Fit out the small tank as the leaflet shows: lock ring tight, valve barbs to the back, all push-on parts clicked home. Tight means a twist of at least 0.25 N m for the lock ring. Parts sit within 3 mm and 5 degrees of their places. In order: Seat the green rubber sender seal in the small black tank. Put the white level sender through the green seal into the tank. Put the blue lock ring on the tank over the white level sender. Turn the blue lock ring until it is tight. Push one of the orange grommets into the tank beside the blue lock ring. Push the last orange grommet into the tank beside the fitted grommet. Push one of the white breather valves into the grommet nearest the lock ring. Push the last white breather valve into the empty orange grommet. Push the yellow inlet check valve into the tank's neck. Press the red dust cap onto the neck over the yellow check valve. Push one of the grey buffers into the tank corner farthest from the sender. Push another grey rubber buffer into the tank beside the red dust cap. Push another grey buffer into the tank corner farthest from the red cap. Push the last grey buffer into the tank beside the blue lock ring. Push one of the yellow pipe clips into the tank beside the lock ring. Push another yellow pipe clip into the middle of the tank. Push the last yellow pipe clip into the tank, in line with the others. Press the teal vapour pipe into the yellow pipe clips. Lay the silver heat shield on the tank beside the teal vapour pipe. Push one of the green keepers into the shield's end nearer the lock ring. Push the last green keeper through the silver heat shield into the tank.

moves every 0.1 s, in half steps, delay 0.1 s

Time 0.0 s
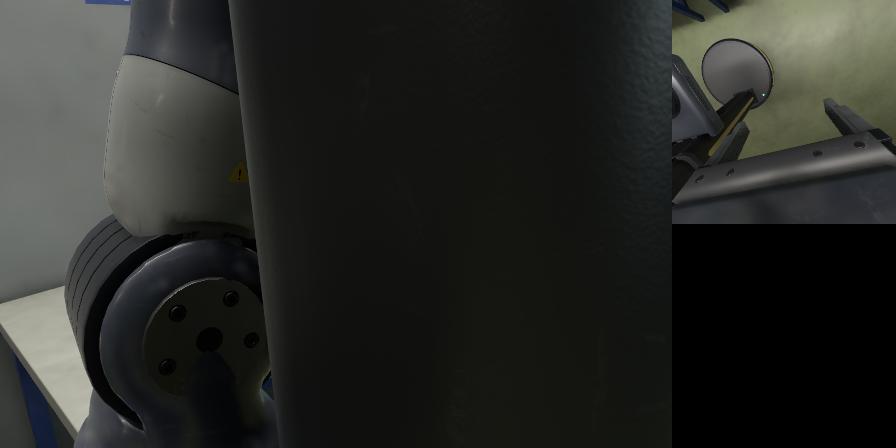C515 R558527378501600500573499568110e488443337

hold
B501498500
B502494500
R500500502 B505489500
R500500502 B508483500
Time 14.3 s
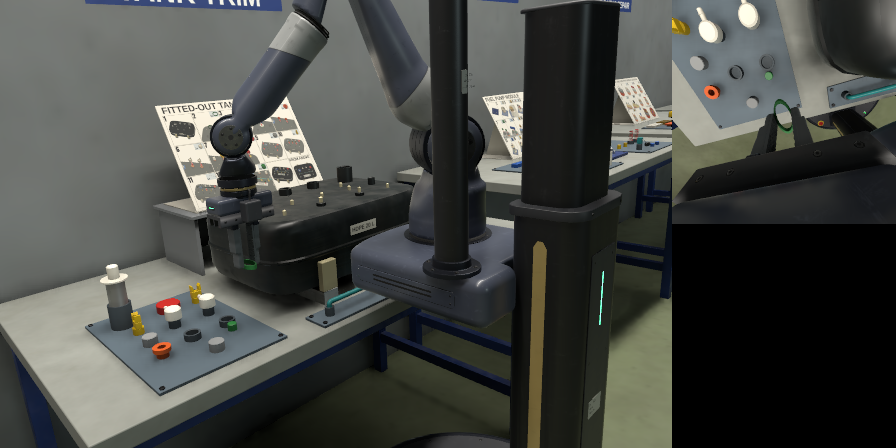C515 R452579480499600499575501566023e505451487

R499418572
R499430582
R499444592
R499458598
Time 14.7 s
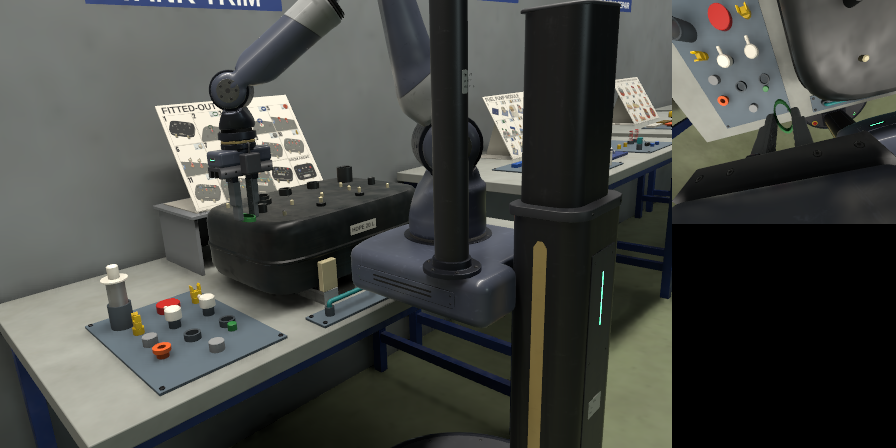C515 R452558496499600499575501566023e517446493

R497466604
R497476606
R499484606
R500488610
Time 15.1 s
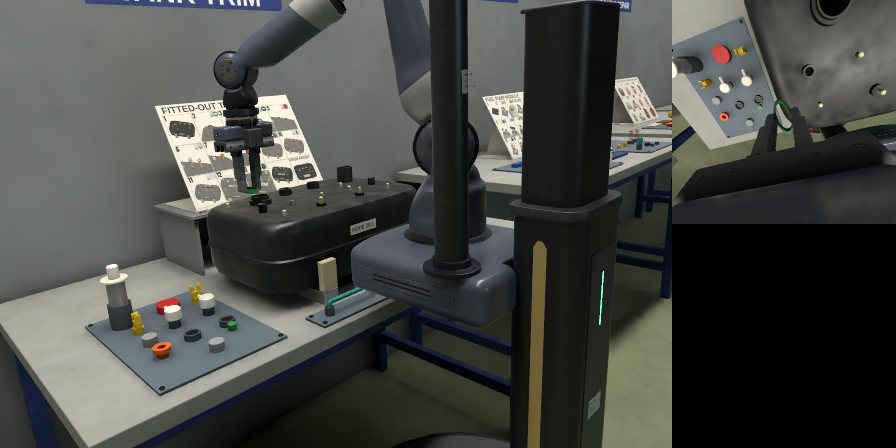C515 R452551515499600499575501566023e520445500

R498492610
R497502604
R499518600
R501532582
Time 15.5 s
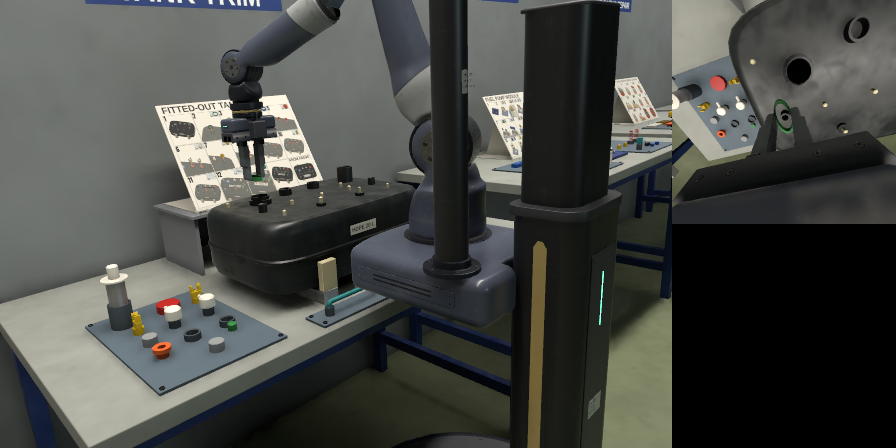C515 R451549538500600499575501566023e516447508

R501540552
R500538520
R500522504
hold
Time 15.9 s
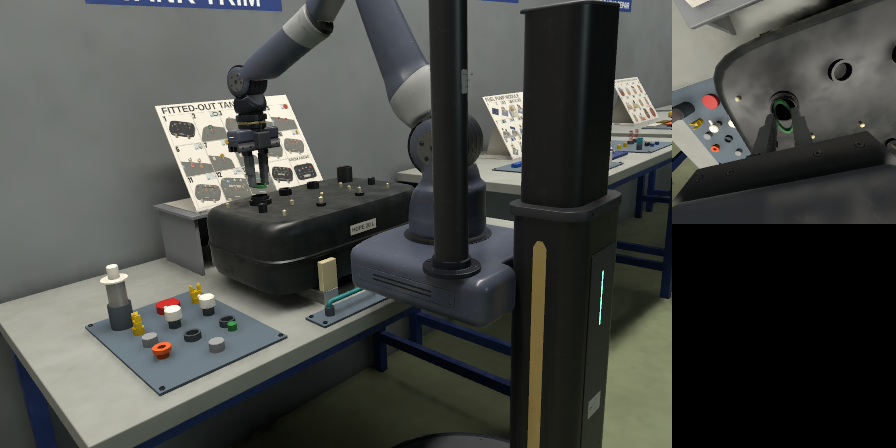C515 R451557553500600500575500566023e511451515

R502500498
hold
hold
R502504498
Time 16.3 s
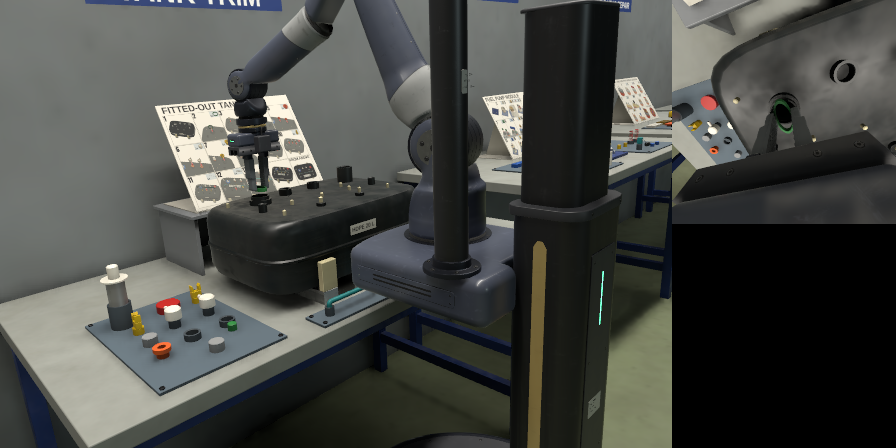C515 R451558553500600500575500566023e511452515

R504510498
R504514498502500500500
R502512498502500500534
hold
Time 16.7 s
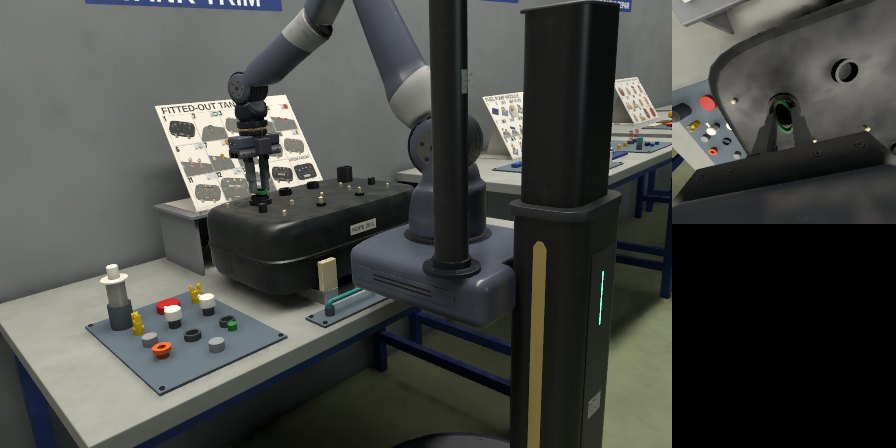C515 R451559553500600500575500566023e510452516

R502500500
hold
hold
hold
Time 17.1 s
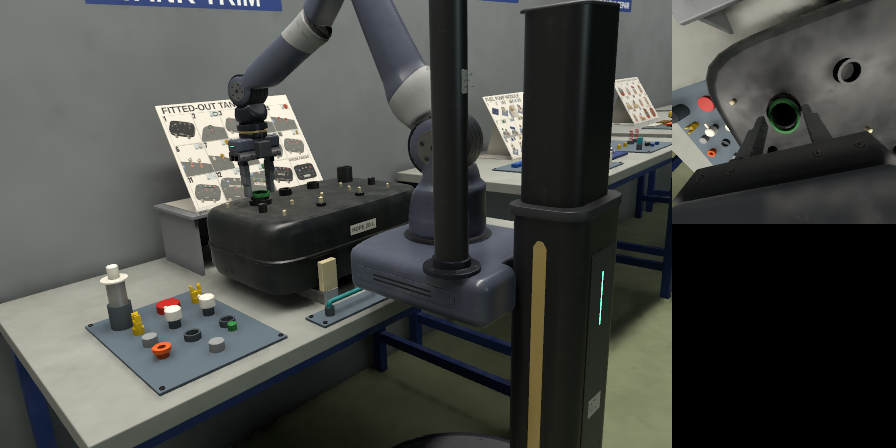C515 R451561552500600501575500566056e509452516

hold
R502502500
R502504500
R502504500
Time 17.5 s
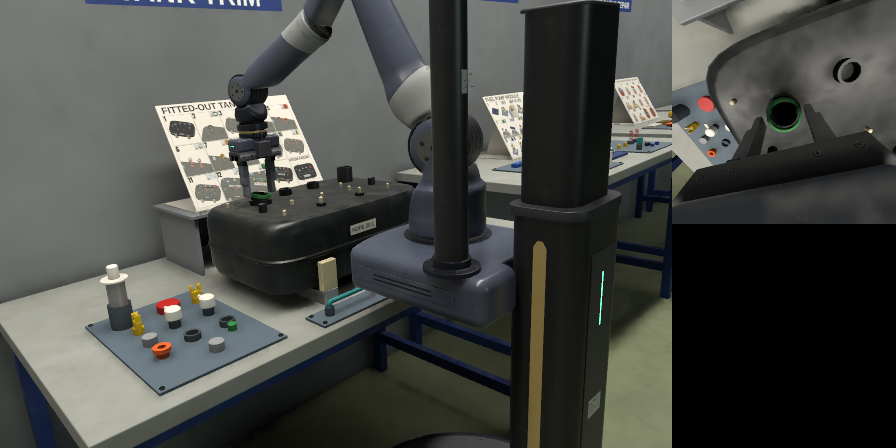C515 R451561552500600501575500566057e509452516

R502504500
hold
hold
R502498500500500502494
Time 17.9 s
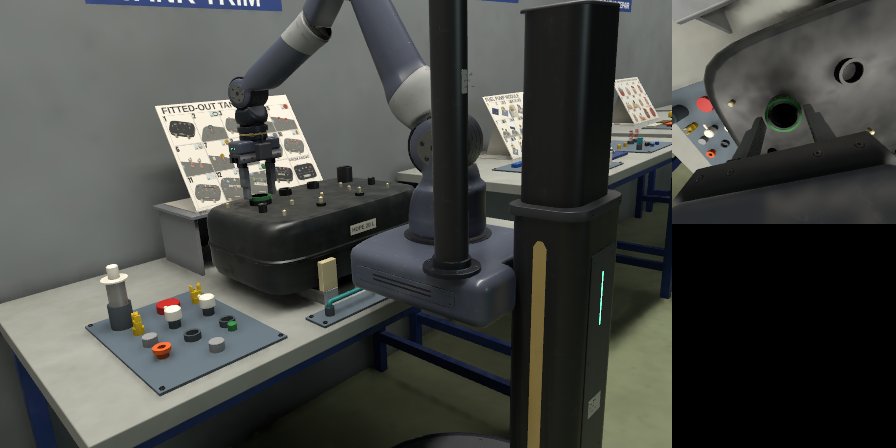C515 R451562552500600501575500566057e509453516

hold
hold
R502500500500500500497
hold
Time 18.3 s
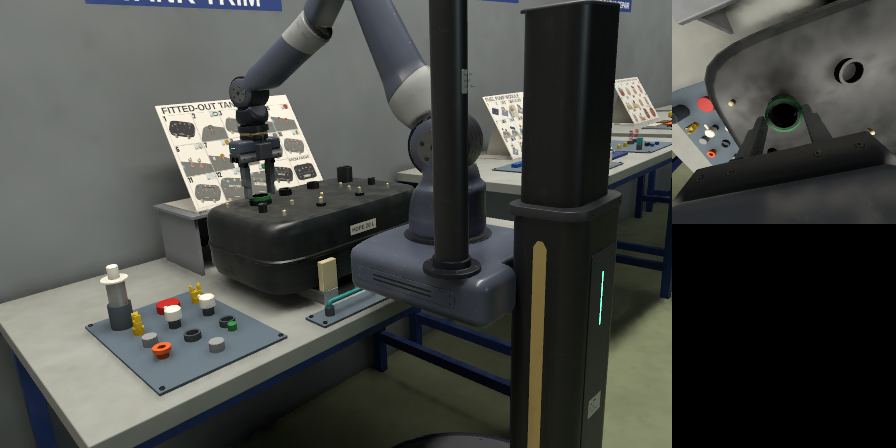C515 R451562552499600501575500566051e509452516

R502502500
R502504500500500500496
R502506500500500500509
R502506500500500498510
R502506500500500498509
R500500500500500500500
hold
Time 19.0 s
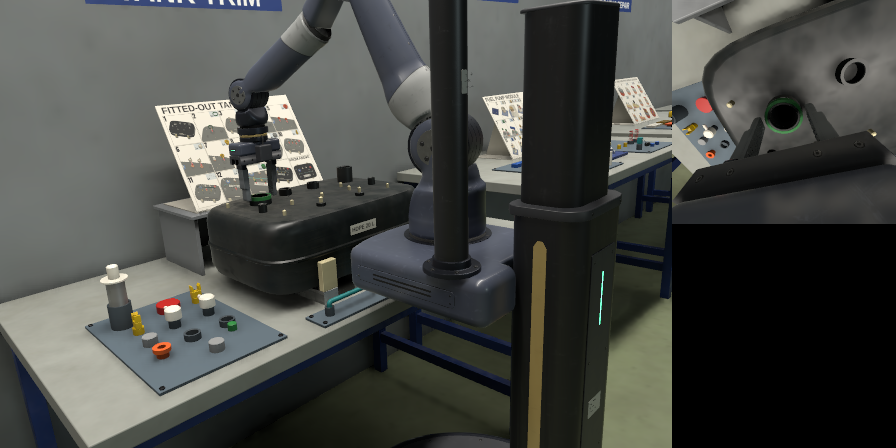C515 R451563553500600501575500566061e509453516

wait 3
R502484500
R500466498
R484450484
R464446469500500500480
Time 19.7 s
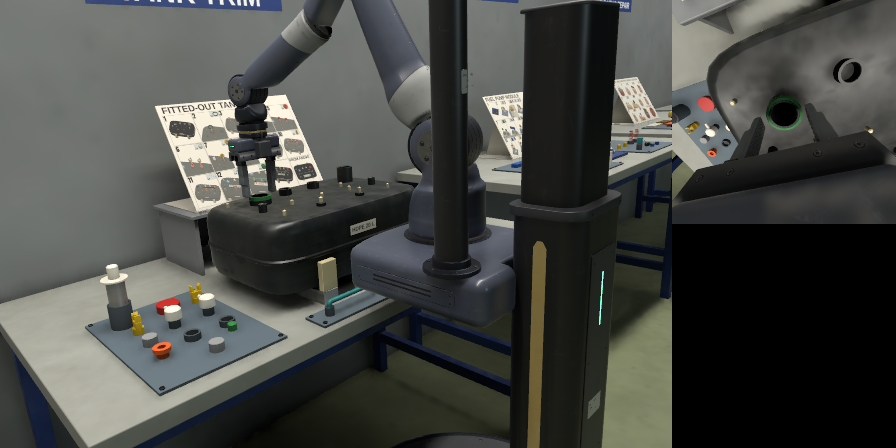C515 R451560552500600501575500566061e510452515

R441460451
R427476439
R421492433
R423502435
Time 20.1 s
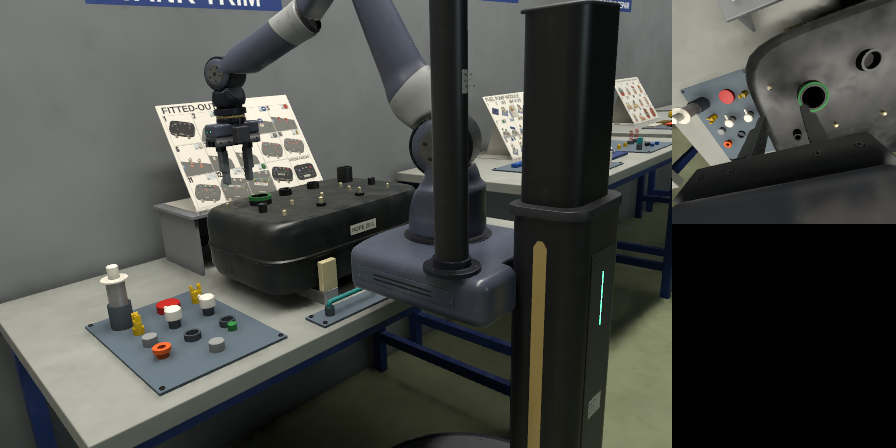C515 R441551544500600501575500566047e507452511

R421508435
R421512435
R423514437
R423516437
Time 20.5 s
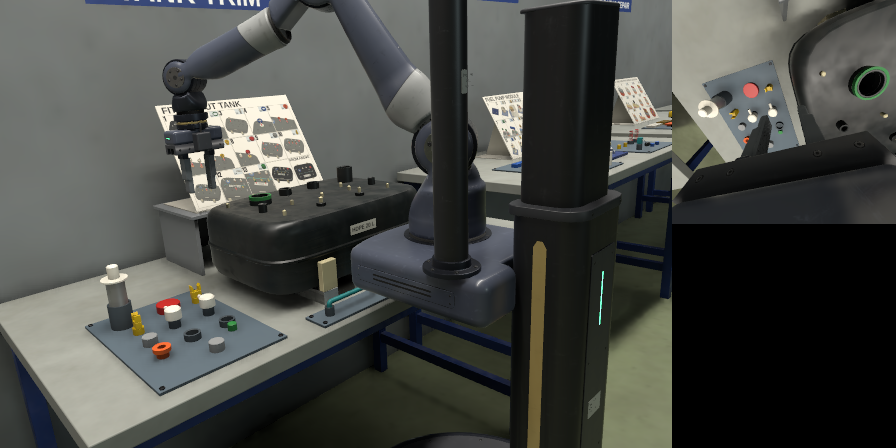C515 R421552529500600501575499566041e495458507

R421518435
R425520437
R425522437
R423526437
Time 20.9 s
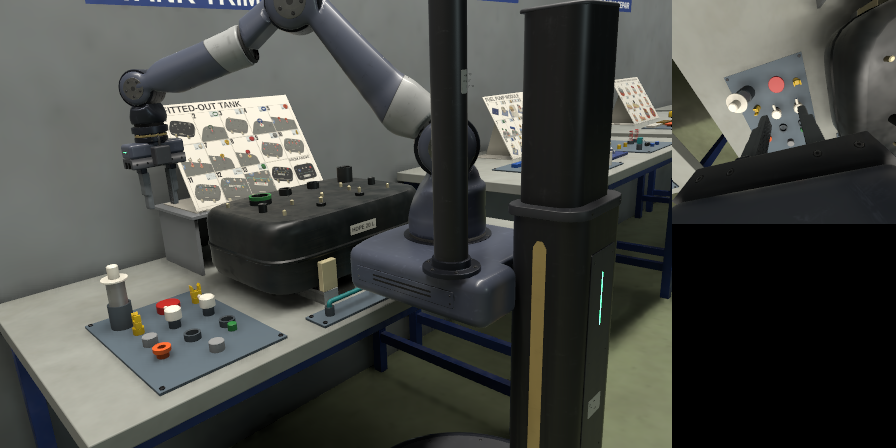C515 R404556515500600501575499566041e483468502

R427534439
R435544445
R447560457
R464568471
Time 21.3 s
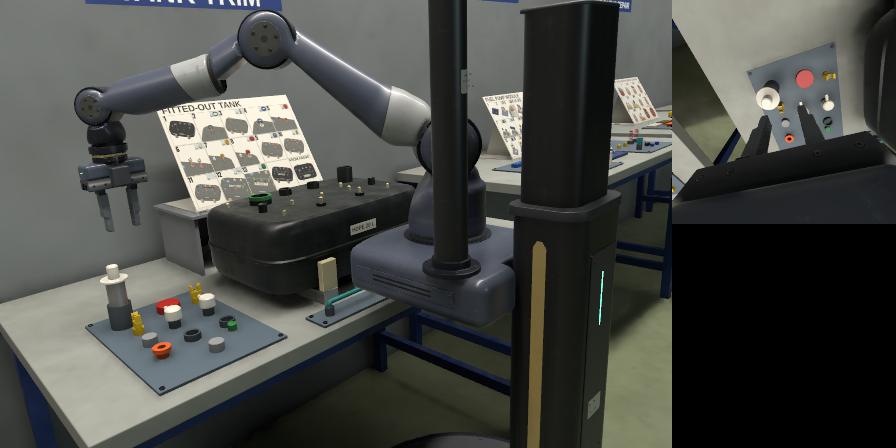C515 R388564502500600501575500566041e470484496

R484556484
R496540494
R502518500
R504506502
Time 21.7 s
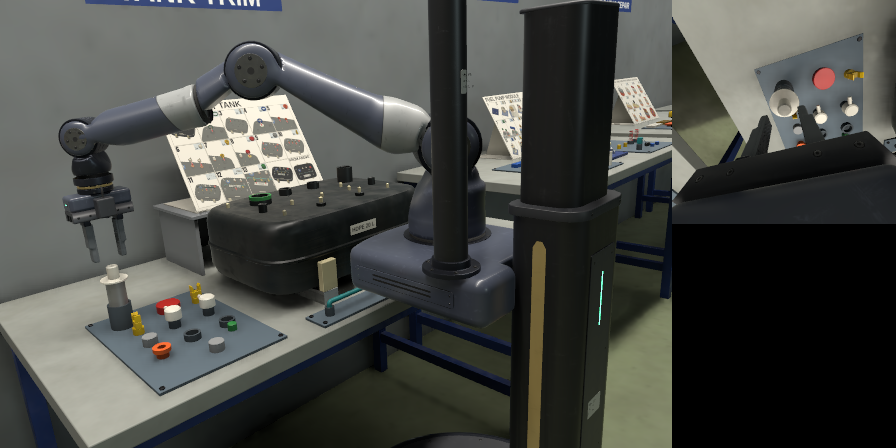C515 R383577497500600501575500566041e464494494

hold
hold
R502506502
R502516504
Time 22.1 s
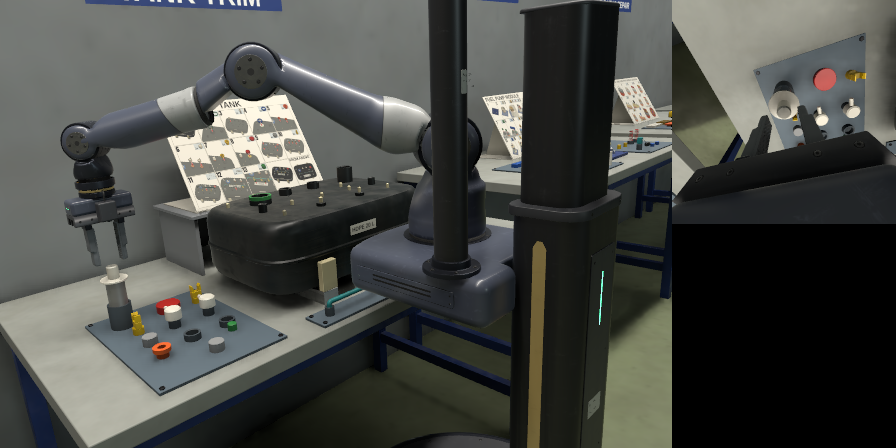C515 R383578498500600500575500566041e464494494

R502524504
R502526500
R502522500
R502516500
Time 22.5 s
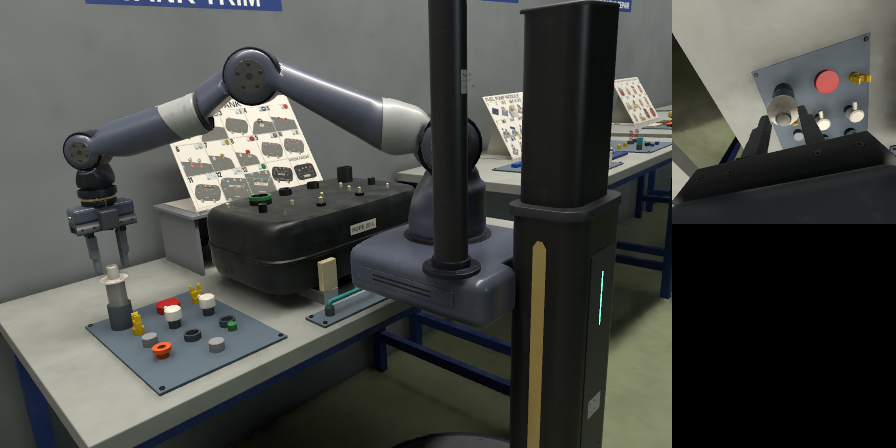C515 R383583498500600500575500566041e463497495

R502508500
hold
hold
R504498500500500500460
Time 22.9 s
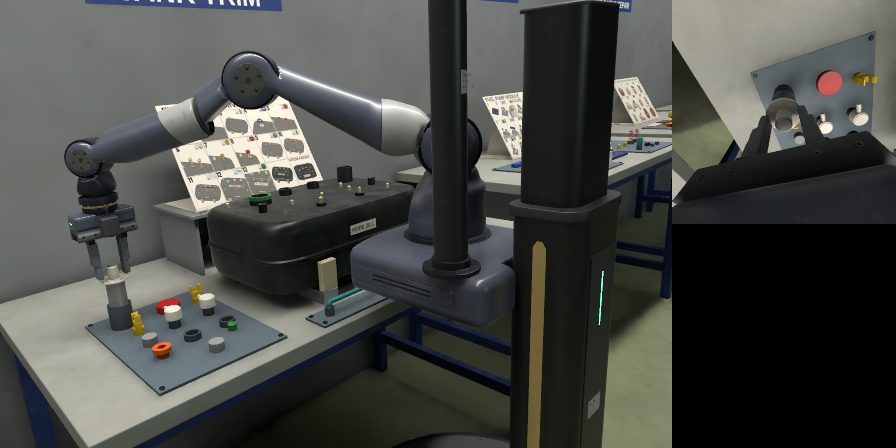C515 R383585498500600500575500566041e463498495

hold
R502498500
hold
hold
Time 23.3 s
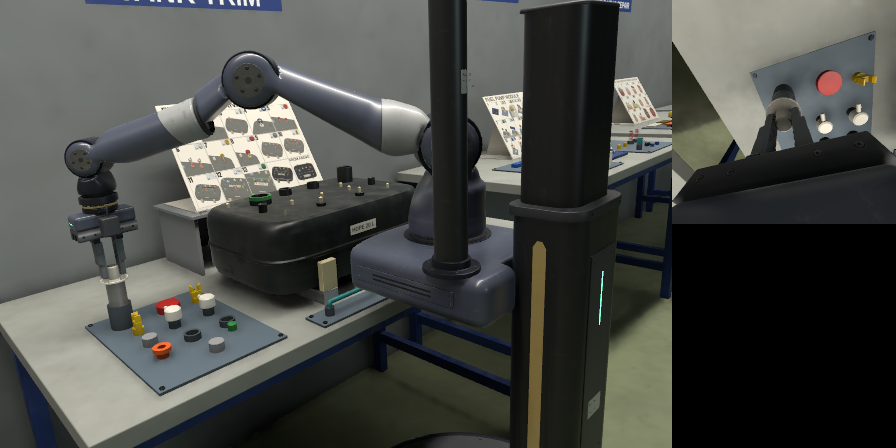C515 R383585498500600500575500566023e463498495

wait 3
R502478500
R502452500
R502424500
R504404502
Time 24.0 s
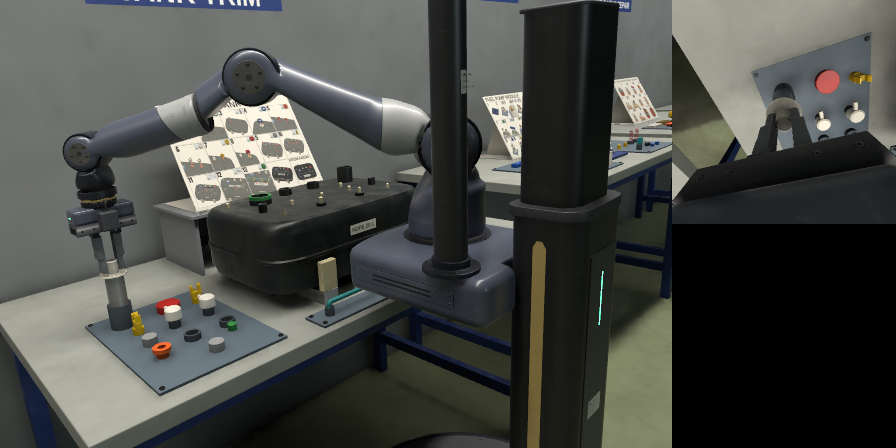C515 R383581498500600500575500566021e464496495

R516398512
R530400522
R546412535
R561422547
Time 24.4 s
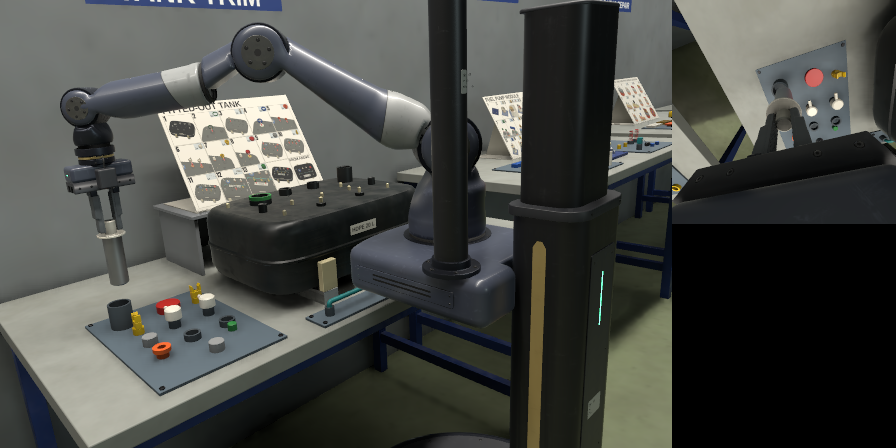C515 R386560500499600500575500566021e469485496

R571434555
R575436559
R577442561500500500500
R577446561
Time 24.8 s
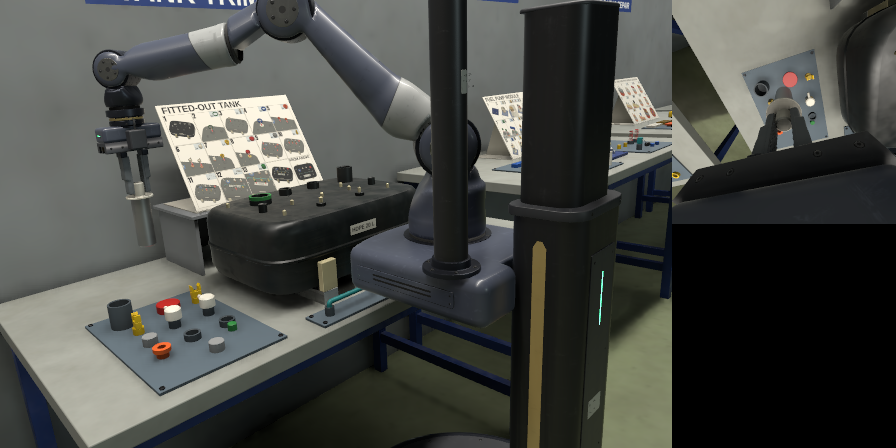C515 R398547510499600500575500566021e482468500

R577448561
R579448561
R579452561
R579454563
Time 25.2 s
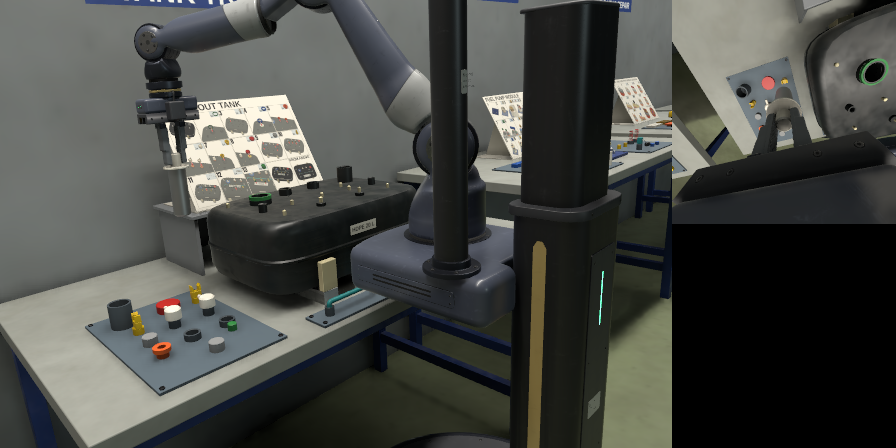C515 R414536523499600500575501566021e497457504

R581458565
R583460565
R585468567
R585478567
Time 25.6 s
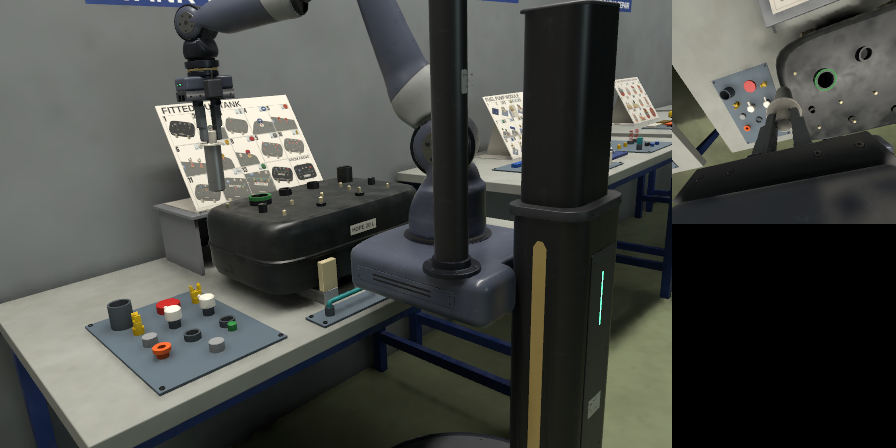C515 R431526537499600500575501566021e511450507

R577504561
R563526549
R538538529
R518536512
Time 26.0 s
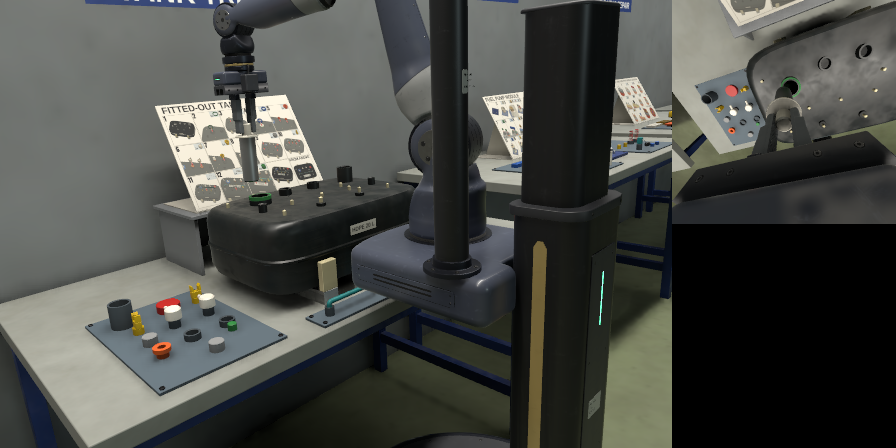C515 R449526551499600500575500566021e520446509

R504522502
hold
hold
hold
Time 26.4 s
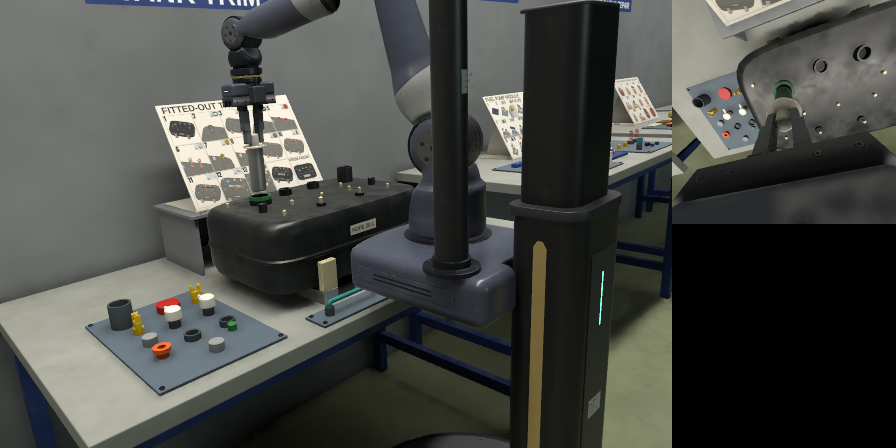C515 R451531553499600501575500566021e520447509

R502506498
R502514498
R502518500
R502516500
R502516500
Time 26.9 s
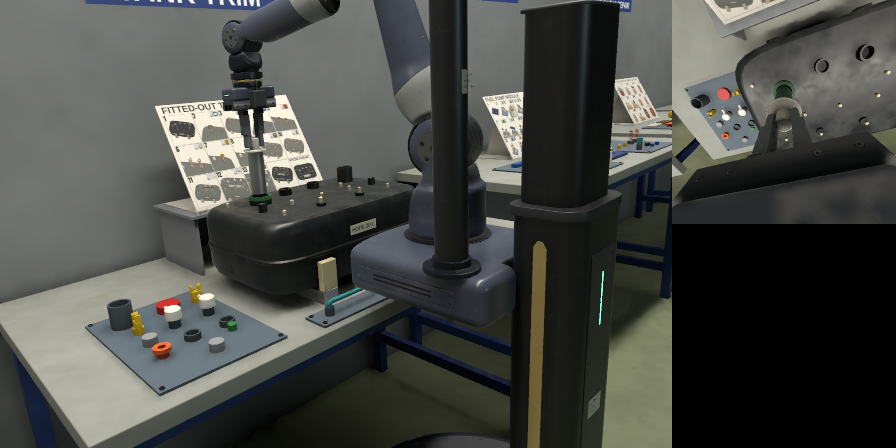C515 R451533553499600501575500566021e519447510

R502512500
R502508500
hold
R502498500
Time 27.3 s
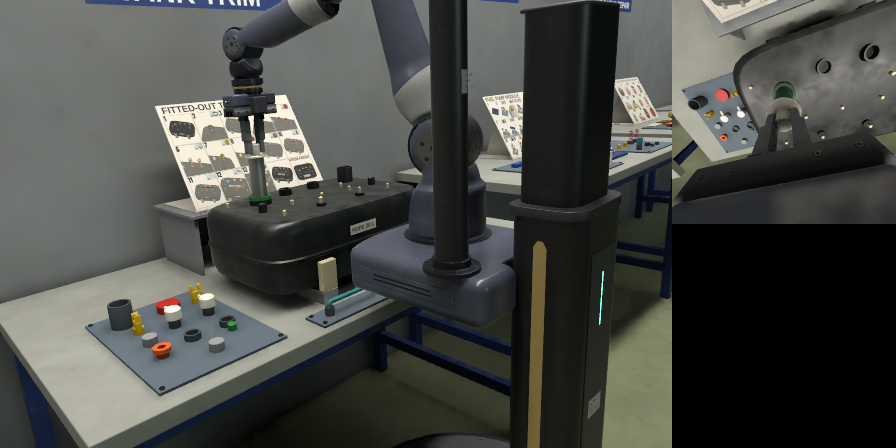C515 R451537553499600501575500566021e518447510

hold
R502500500
R502510500
R502524500
R502540500
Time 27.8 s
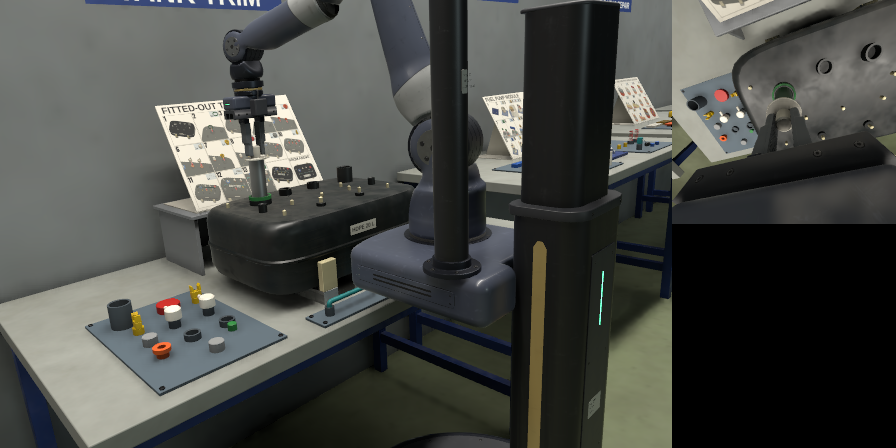C515 R451538553499600501575500566021e518447511

R502554500
R502560500
R502556500
R502550498
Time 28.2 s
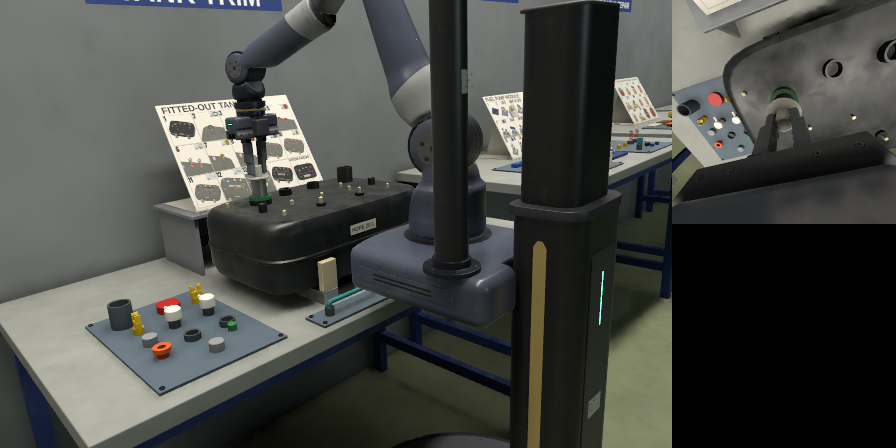C515 R451550553500600501575500566021e514449513

R502538498
R502528500
R502518500
R502508500
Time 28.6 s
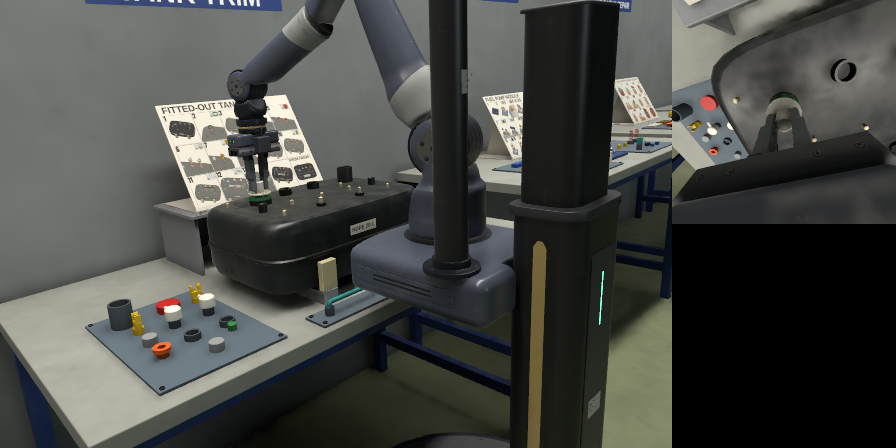C515 R451559553500600501575500566021e511452515

hold
hold
R502502500500500500515
hold
hold
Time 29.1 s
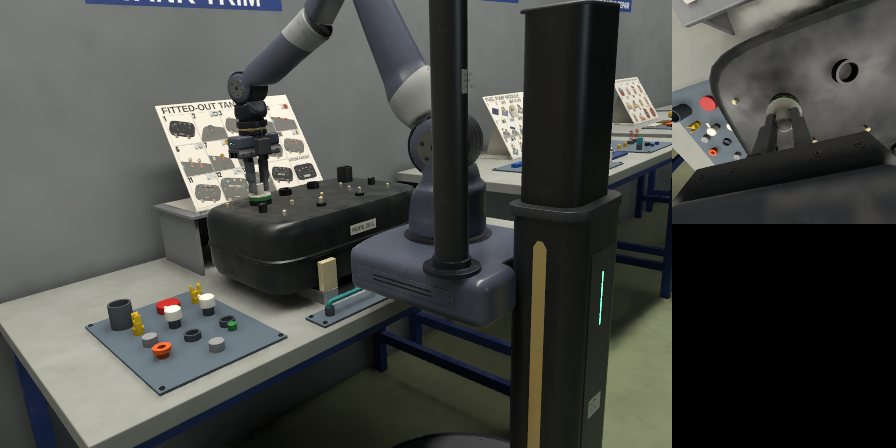C515 R451559553500600501575500566026e510452515

hold
R502496500
R502494500
R502482500
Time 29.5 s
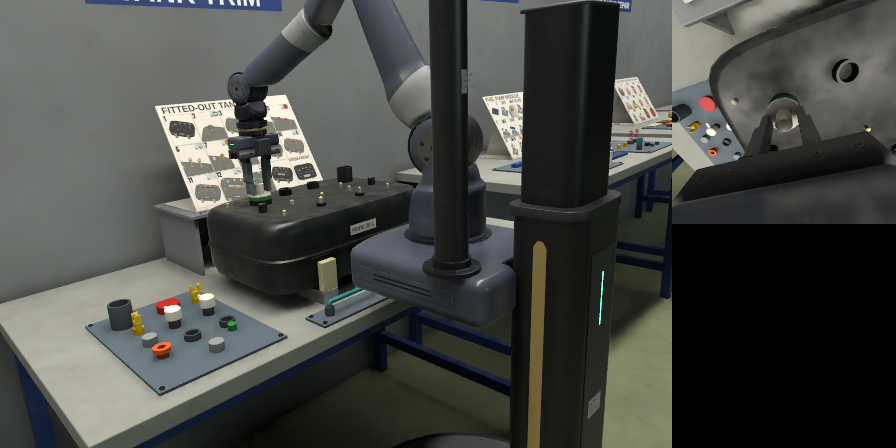C515 R451560553500600501575500566036e510452515

R502466500
R510448506500504500500
R522430514500512500500
R544430529500518500538
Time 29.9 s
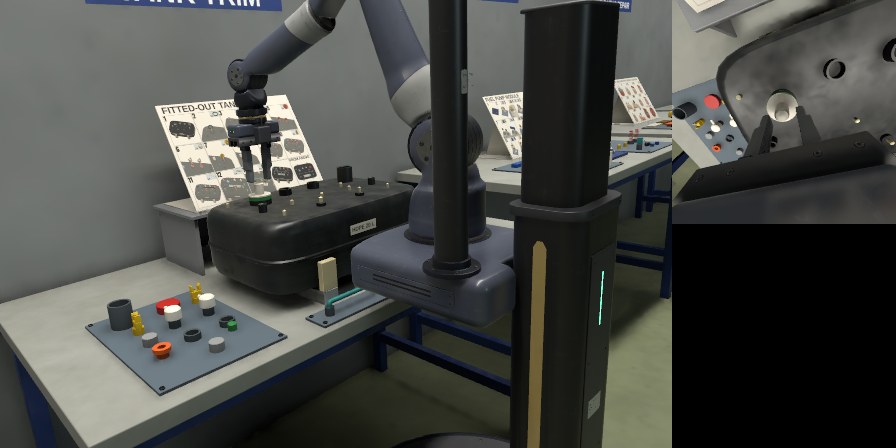C515 R452551553500600501577500564036e513450514

R571450547500522500500
R589474559500524500500
R595490561500526500500
R595500563500526500500
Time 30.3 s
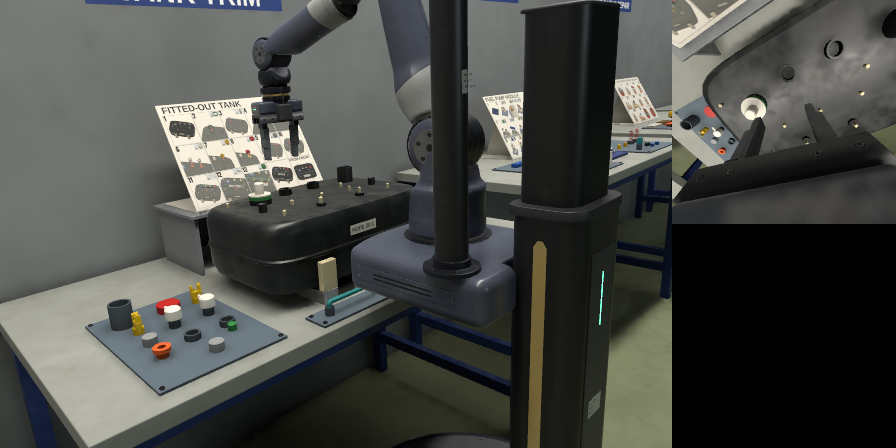C515 R468542564499600501586500550065e524446512

R593506563500524500500
R595510563500524498500
R593512563502526498500
R593516563502526498500
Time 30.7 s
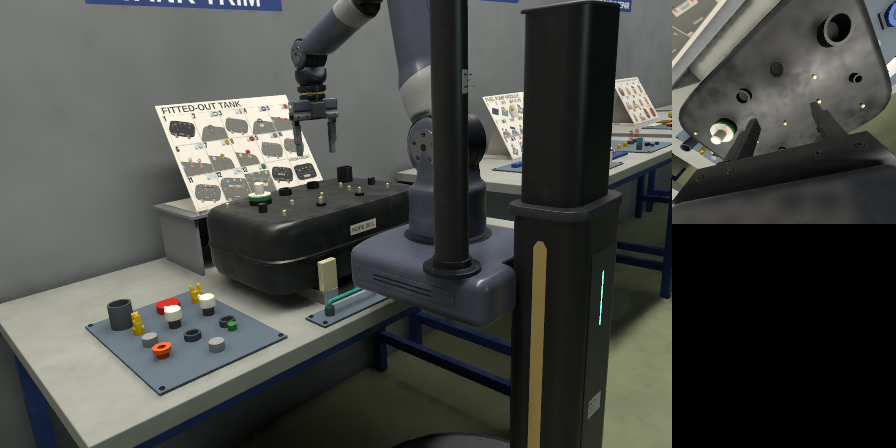C515 R488543577499600500594500533074e531445515

R593518561500524500500
R593518563500524500500
R591520563502526498500
R591524561502526498500
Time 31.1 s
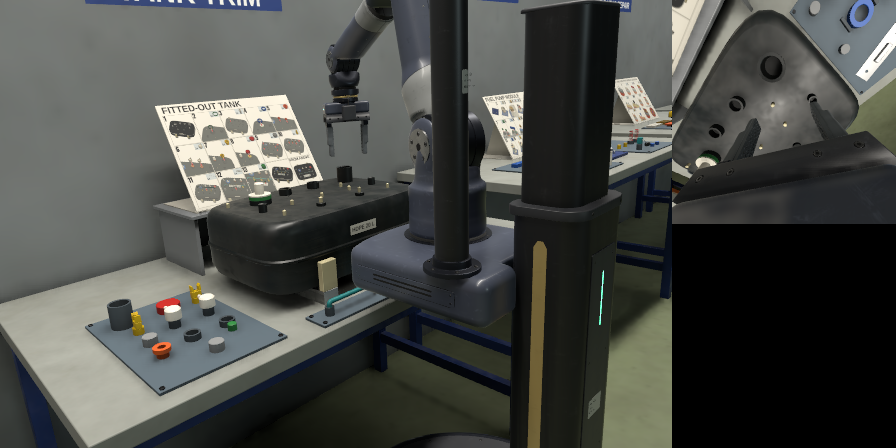C515 R508547590499600500599501515074e535446521

R591526561500526500500
R587530559500524500500
R587536561502524498500
R587542559502526498500
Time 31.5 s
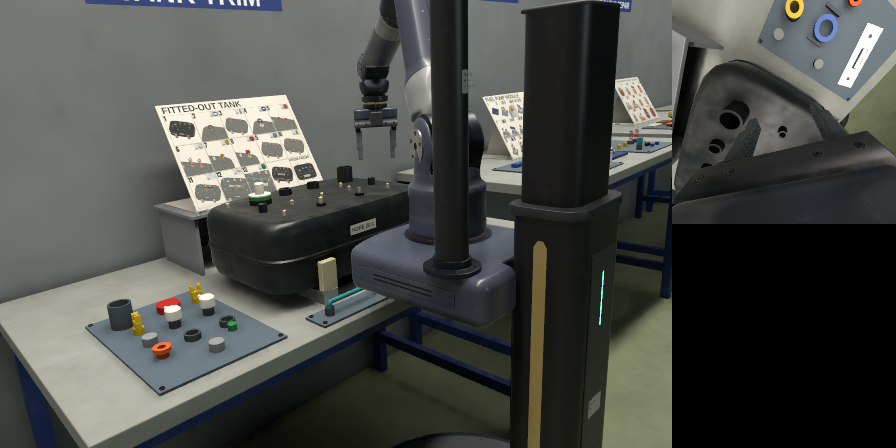C515 R525552602499600500600501498074e540449531

R583548555500526498500
R579554553500524500500
R575562553502524500500
R571570547502526498500
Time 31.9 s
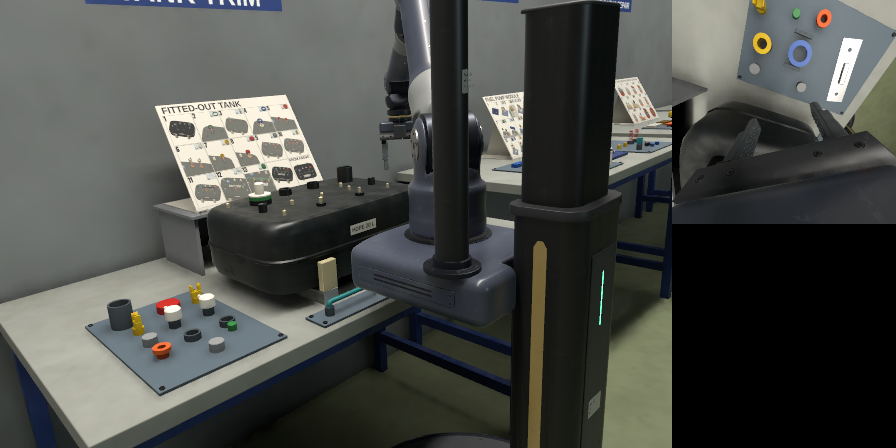C515 R544563614500600500598500479074e546456544

R563578541502526498500
R552588535500526500500
R542596527500524500500
R530600520502524500500
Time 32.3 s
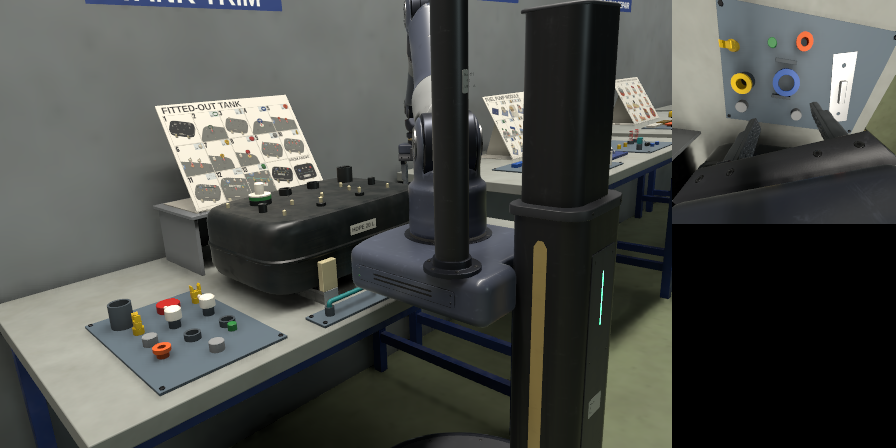C515 R559582624500600500591500458074e552468557

R518598512502524498500
R508584506502518498500
R502562502502510500500
R500538500
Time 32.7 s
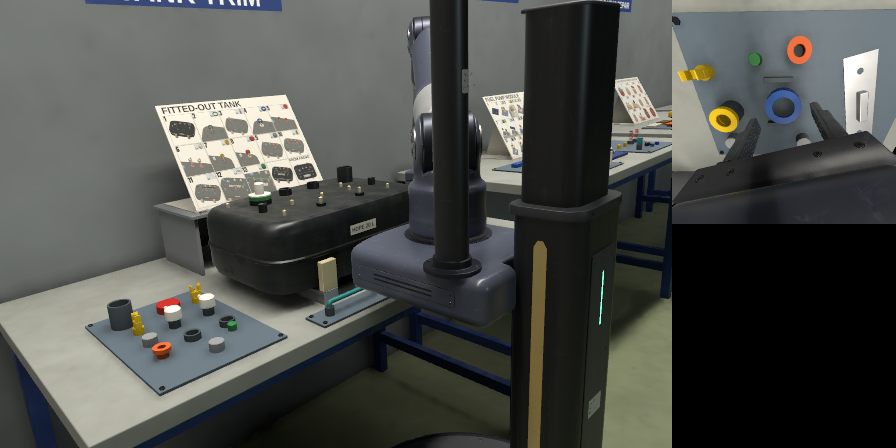C515 R563602627500600500584500445074e555481568

R500514498
hold
hold
hold
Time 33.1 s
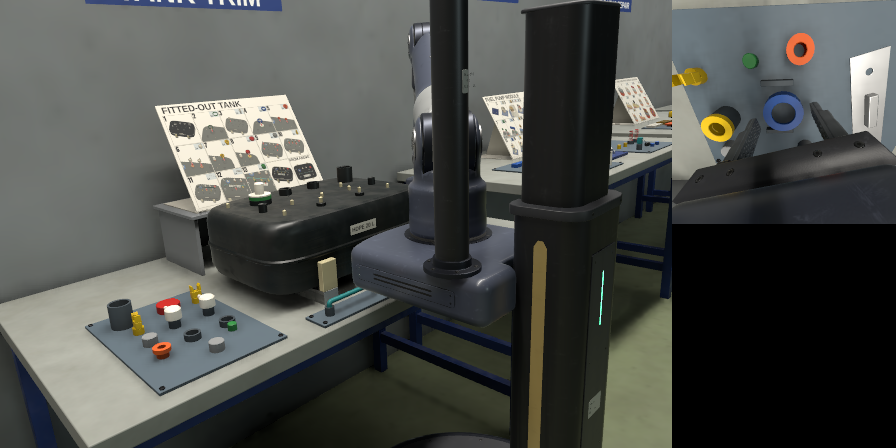C515 R563605627500600501583500445074e556484570

hold
R498498498
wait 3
R498512498
R498524498
R498528498
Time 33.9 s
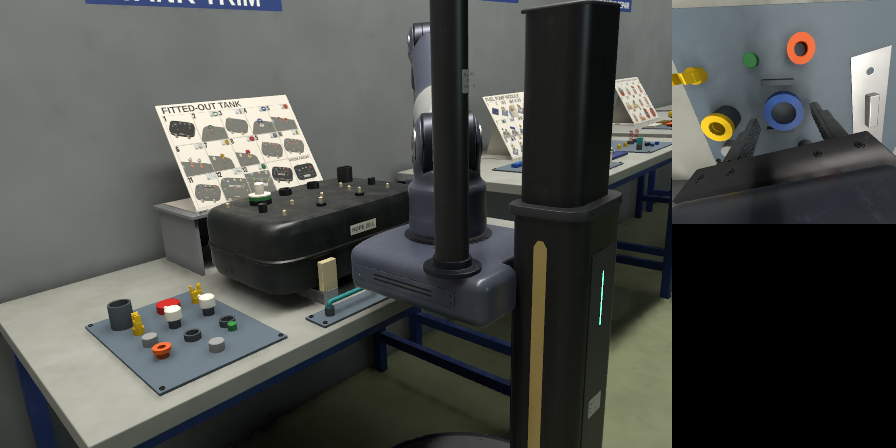C515 R562606627500600501583500445074e556485570

R500524498
R500512498
hold
hold
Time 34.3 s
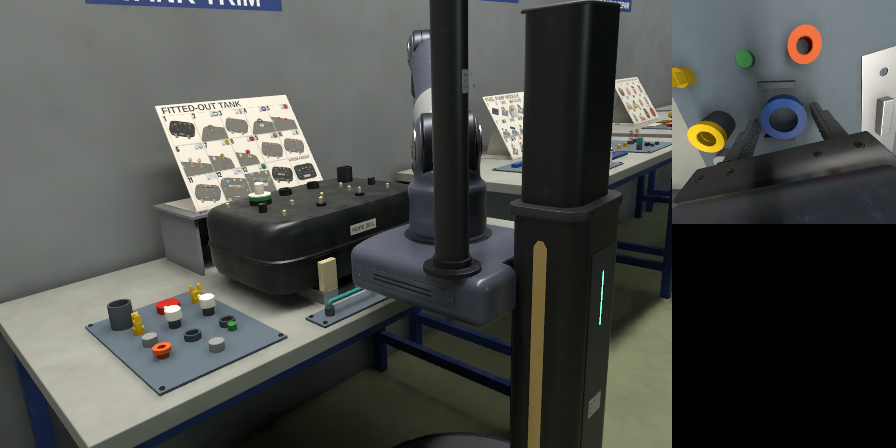C515 R562612626500600501583500445074e556488572

R500498498500500500460
R500498500500500500460
R500498500500500500460
R500500498500500500460
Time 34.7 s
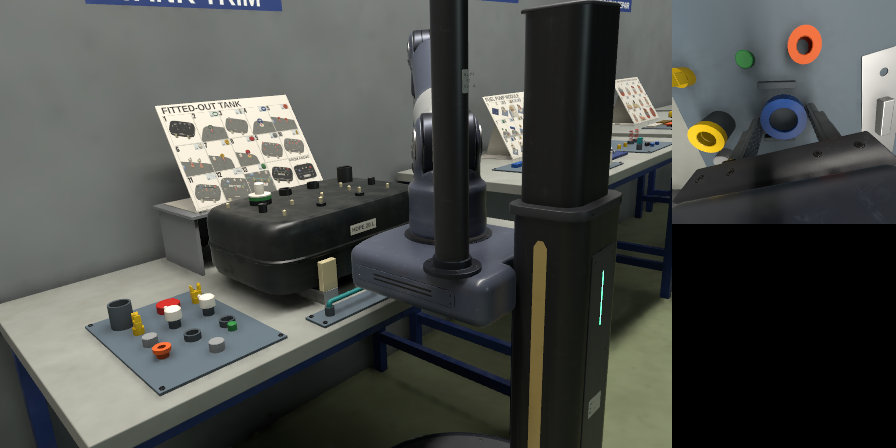C515 R562611627500600501583500445060e556488572

R500500498500500500490
R500500498500500500490
R500500498500500500490
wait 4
R500482498
R500462498500498500500
R498442498500486500500
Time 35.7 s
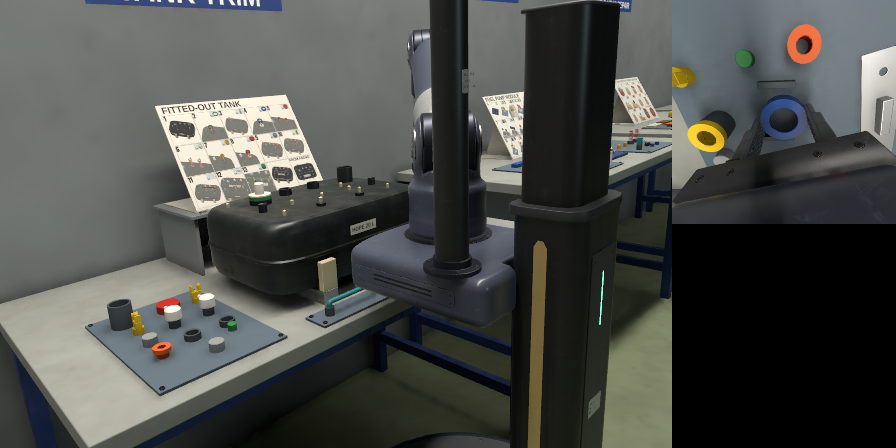C515 R562611626500600501583500445058e556487571

R496434498500474500500
R494430494500466500500
R490432492500464500500
R484432488500462500500
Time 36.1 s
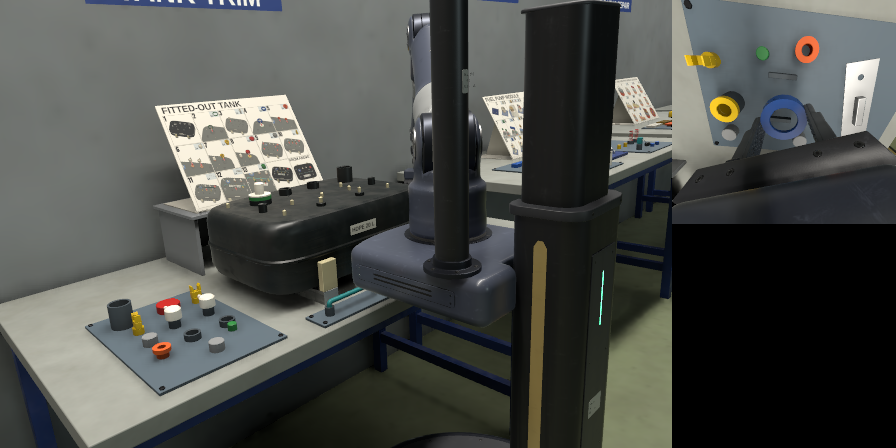C515 R562599626500600501590500456058e555478566

R480434484500462500500
R478438482500464500500
R474438480500464500500
R470444478498464500500
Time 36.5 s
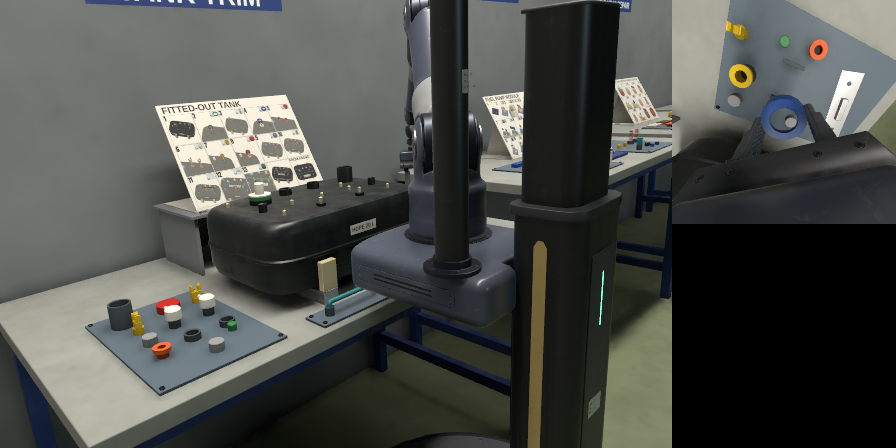C515 R558584624500600501599500483058e552469558

R466446476498464500500
R462448473500462500500
R460450471500462500500
R458454469500462500500
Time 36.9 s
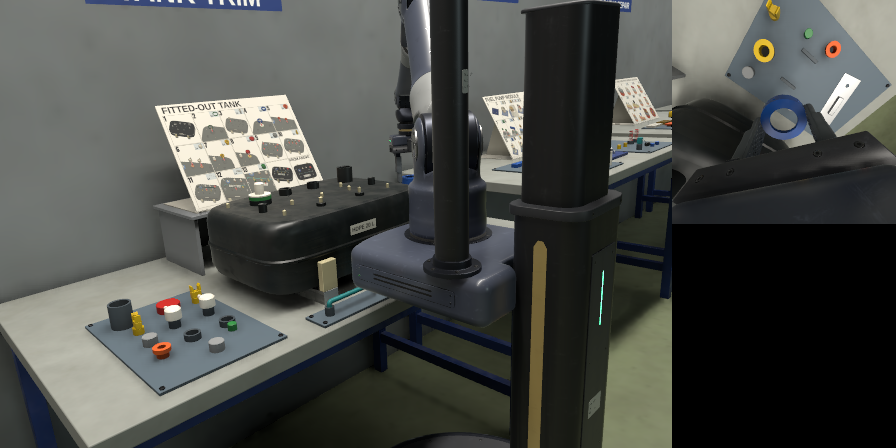C515 R551573619500600501599500511058e548461550

R456456469500462500500
R454460469500464500500
R454464467498464500500
R452466467500464500500
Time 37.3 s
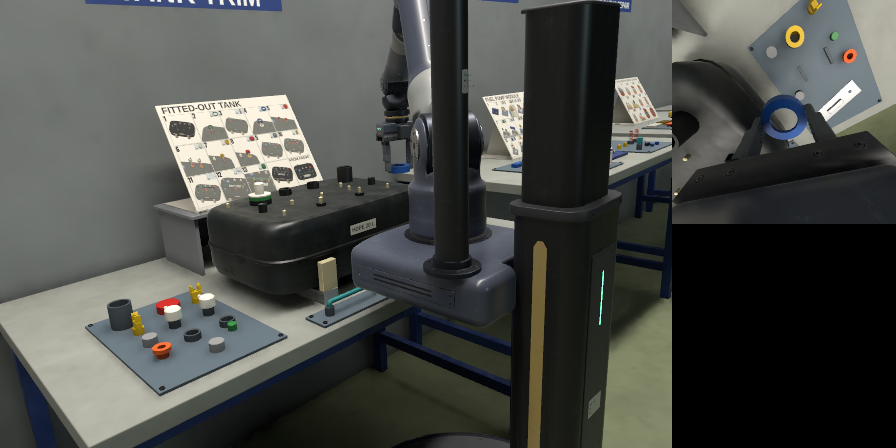C515 R541563613500600501592499538058e544455542

R450468465500464500500
R450470465500462500500
R450472465498462500500
R447472463498462502500
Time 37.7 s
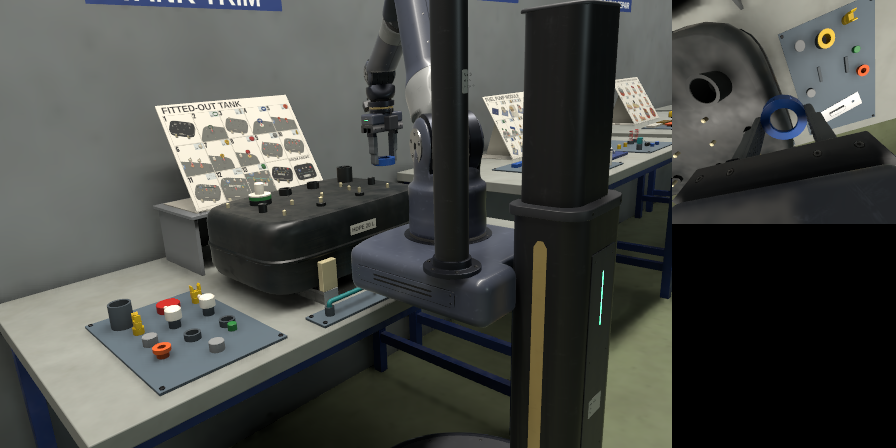C515 R529555604501600501576499565058e540451533

R447476463500464502500
R447478463500464500500
R445478463500462500500
R445480461500462500500
